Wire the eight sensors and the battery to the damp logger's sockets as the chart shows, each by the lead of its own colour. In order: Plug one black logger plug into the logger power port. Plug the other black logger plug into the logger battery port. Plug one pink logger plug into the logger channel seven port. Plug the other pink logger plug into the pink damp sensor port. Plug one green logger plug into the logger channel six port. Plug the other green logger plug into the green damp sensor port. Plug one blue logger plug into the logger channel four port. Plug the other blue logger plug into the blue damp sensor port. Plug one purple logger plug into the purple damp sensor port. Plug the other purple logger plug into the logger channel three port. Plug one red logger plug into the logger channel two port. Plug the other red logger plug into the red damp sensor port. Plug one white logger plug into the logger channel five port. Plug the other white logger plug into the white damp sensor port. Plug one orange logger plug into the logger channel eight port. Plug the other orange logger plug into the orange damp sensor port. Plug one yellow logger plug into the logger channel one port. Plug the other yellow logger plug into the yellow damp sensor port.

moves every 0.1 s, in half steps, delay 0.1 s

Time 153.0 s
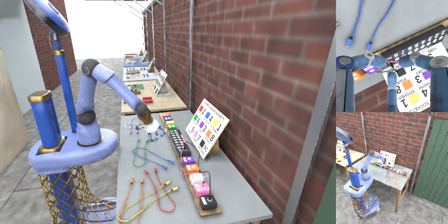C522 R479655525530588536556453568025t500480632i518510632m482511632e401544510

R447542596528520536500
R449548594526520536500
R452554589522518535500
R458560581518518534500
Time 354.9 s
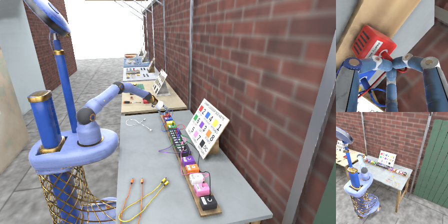C522 R496676676568570524564428528001t500491630i509503633m493502633e406598605

Ri504505499m494506499
Rt500493503i504506500m493506500
Rt500494503i503504501m496503501
Ri501501501m499500501
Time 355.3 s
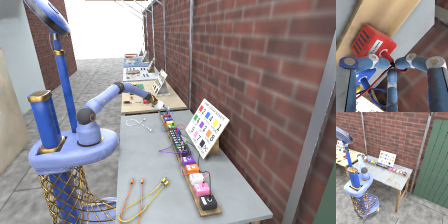C522 R497676676568570524564428528016t500484633i514509632m486508632e406598605

Rt500497500i503501500m498501500
Rt500496499i504502500m496502500
hold
Ri502501500
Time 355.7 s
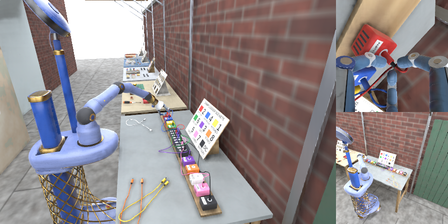C522 R497676676568570524564428528023t500480632i517510632m483510632e406598605

hold
R496494499t500499501
R493484497
R485466493496498499500
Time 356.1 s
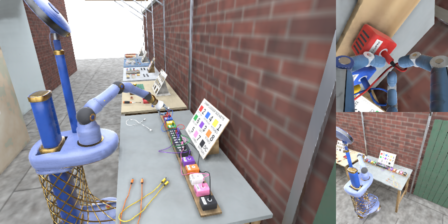C522 R496675675568570524564428528025t500479633i518510632m482510633e406596604

R478454488490494500500t500501500
R467442481480488500500e490440480
R460440474469484500500e491438474
R457442469459478500500
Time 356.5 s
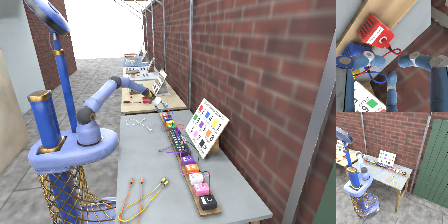C522 R489663671566572519561433543025t500480633i518510632m482510633e403584600

R457450467451472501500
R458460465446468504500
R458470463446468506500
R459476461447468508500
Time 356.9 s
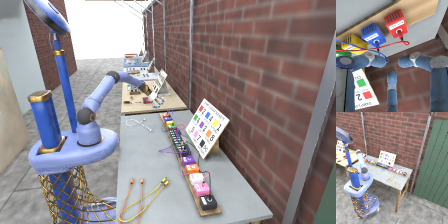C522 R480654663562578506547457577025t500480633i518510632m482510633e401575595

R459484459449468511500
R459490458449466513500
R461496458449466513500
R463502458450466515500
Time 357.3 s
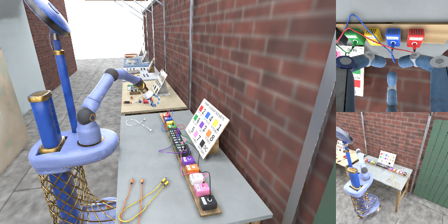C522 R471652654557582491527492596025t500480633i518510632m482510633e400571593

R463512458451466519500
R466518457453464522500
R470524457455464522500
R471532458457466524500
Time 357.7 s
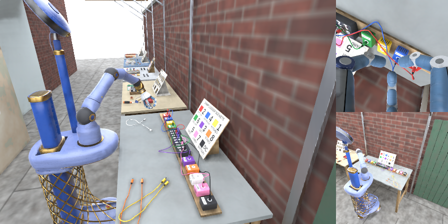C522 R463656645549584476498528596025t500480633i518510632m482510633e402570592

R475542459456466526500
R477552459458464529500
R481558460462466529500
R486566459466470528500
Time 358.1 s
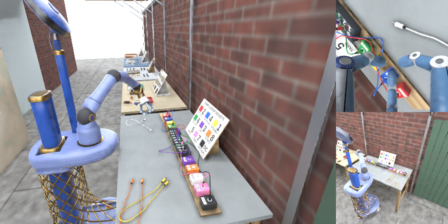C522 R458666635540583462466552578025t500480633i518510632m482510633e406575593

R491570464473476523500
R494568470483484515500
R496556477492492509500
R497540483
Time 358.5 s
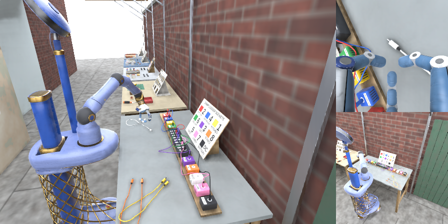C522 R456680628535582455450557565025t500480633i518510632m482510633e409582596

R500524492
R499510496500500500500
hold
hold
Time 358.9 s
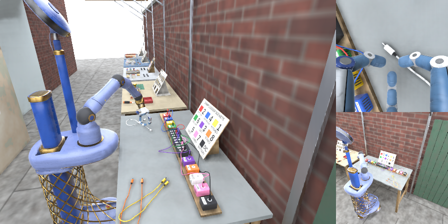C522 R456684627535582455450557565025t500480633i518510632m482510633e410583596

R500500500
R502502498
R505508493
R511516486
R516528481
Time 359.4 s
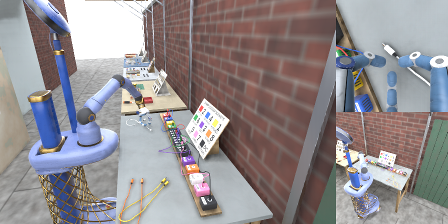C522 R457685626535582455450557565025t500480633i518510632m482510633e411583596

R518534479
R513530484
R506524491
R503518496
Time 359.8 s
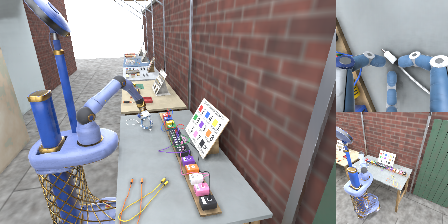C522 R460692622535582455450557565025t500480633i518510632m482510633e413586596

R500510498t500503500i498499500m502499500
R500506498t500505500i496498500m504498500
R500508498
Rt500504500i496498500m504498500
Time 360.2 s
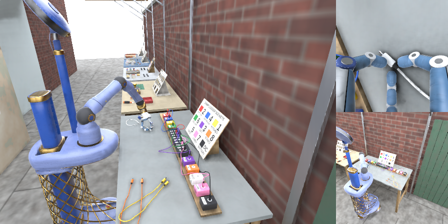C522 R460693622535582455450557565019t500483633i516508632m484508632e413587597

Rt500504500i496499501m504499501
Rt500499500i496499501m505499501
Ri495498500m505498500
Ri495498500m505498500
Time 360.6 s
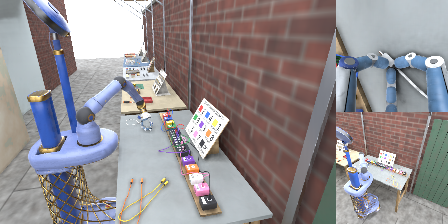C522 R460693622535582455450557565012t500485632i512506633m488506633e413587597

Ri499501500m505498500
R500500498i498501499m501501499
R500494498t500504498i494498496m505498496
R500484500
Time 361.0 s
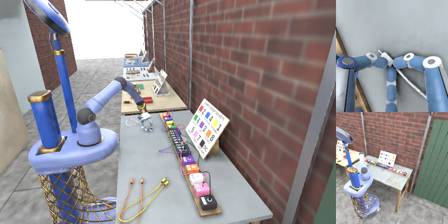C522 R460693622535582455449557565009t500483633i511505633m491504633e413587596

R500472500t500504498i494497496m506497496
R500460500t500503499i493497496m507497496
R500452500t500503498i492497495m508497495
R500456500t500504498m509497494
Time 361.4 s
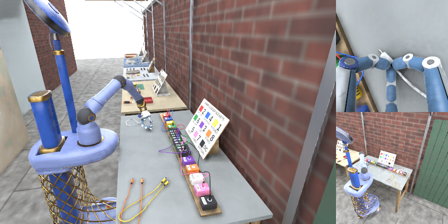C522 R460687622535582455450557565005t500487631i509504632m491503633e412582594

R500468498i490496494m510496494
R500482500t500503499i490496493m510496493
Rt500503499i489496492m511496492
Rt500503499i488496492m512496491
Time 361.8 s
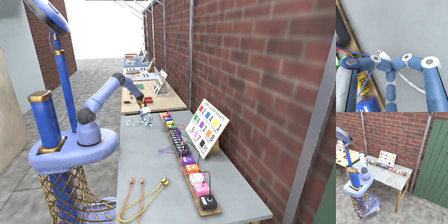C522 R460681622535582455450557565002t500490629i509502632m492502633e411579593

Rt500504499i487496491m513496491
R500498498i486495490m514495490
R503488494503502496500t500505498m515495489
R506476491507504495500t500505497i485494489m516494488
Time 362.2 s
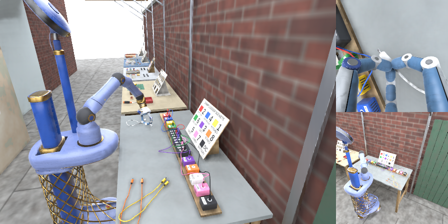C522 R460681622535582455450557565001t500492629i509502633m492502633e411578592

R512458482514510490500t500506497i484494488
R517444473521514486500t500506496i483493487m517493486
R525432464530518483500t500507496i482493486m518493486
R531428457534524480500t500508495i482492485m519492485
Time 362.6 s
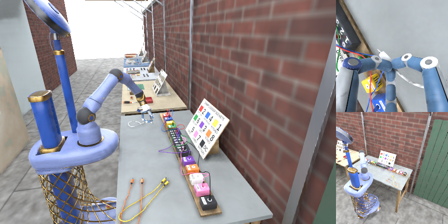C522 R463671618539584463460552576001t500492630i509502633m492502633e408565583

R538434450541528479500i481492484m519492484
R543442447543528480500t500509494i480491483m520491483
R548450440544528482500m521491482
R553458439546528484500
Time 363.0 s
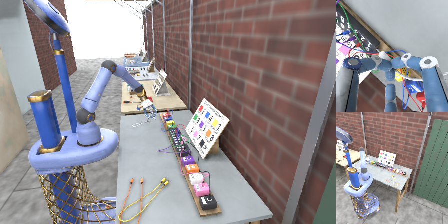C522 R472657607547586481484529594001t500492630i509502634m492502634e403551567

R557466436547528489500
R558474434547528491500t500510494
R560482434547528491500
R562488434548528493500i479491482
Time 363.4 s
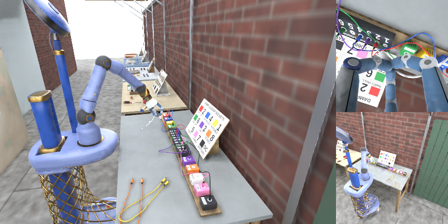C522 R484651594552585501507495600001t500492630i509502634m492502634e401545555

R562496432549526497500t500510493
R562504434551524500500
R556510440549524501500
R554516443546522503500
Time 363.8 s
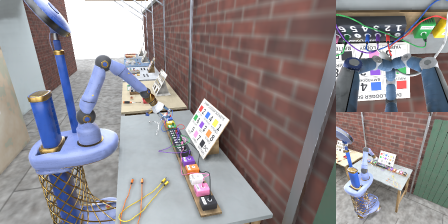C522 R498651580556580521526459588000t500492630i508502634m492502634e410546540

R553524447546520505500
R553530447549520508500
R552536451549518509500
R548542454543516508500
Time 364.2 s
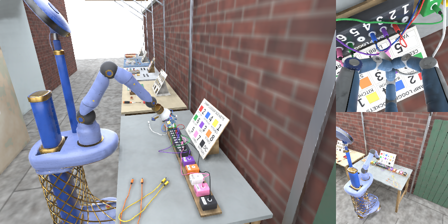C522 R509656569557573538541435563000t500492630i508502634m492502634e424557513

R539542465533512506500
R532542474524508505500
R521534484514502503500
R512522492
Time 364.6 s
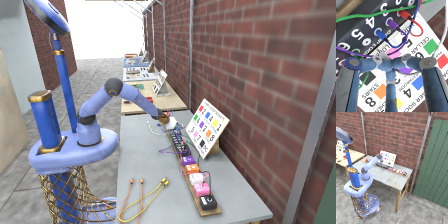C522 R517665562557566548549425544000t500492630i508502634m492502634e432572496

R505512495
R502504498
hold
hold
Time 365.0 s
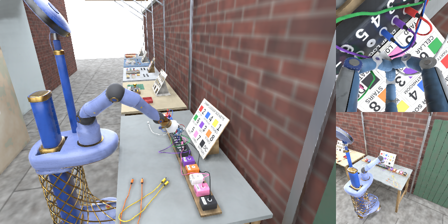C522 R518667562557566550549424544000t500492630i508502634m492502634e433574494

hold
hold
R498504500503502496500
R496510499503502494500
R494514497503500494500
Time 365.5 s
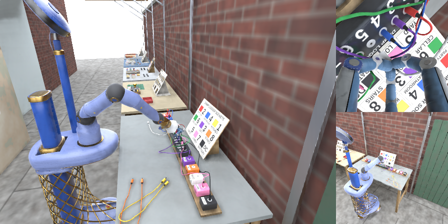C522 R518668562559564550548423542000t500492630i508502634m492502634e433574494

R494516497503500494500
R496516497
R498514500
R500512500
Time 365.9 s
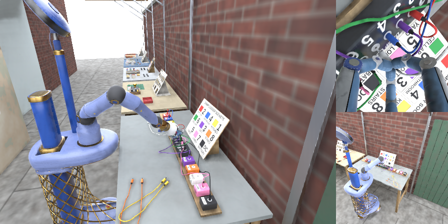C522 R517671561560561551546421541000t500492630i508502634m492502634e434577493

R500510500
R500510500
R500508500
hold
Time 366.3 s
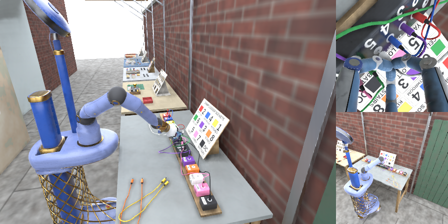C522 R517673561560561551546421541000t500493630i508503634m492502634e435578493

Rm522490481
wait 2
R500506498
R498508498
R498512498
R498514500
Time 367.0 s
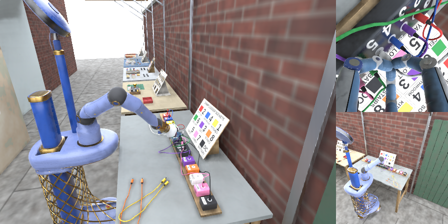C522 R517674561560561551546421541000t500493630i508503634m492502634e435578493

R498518500
R500522500
R500522500
R500518500t500509493
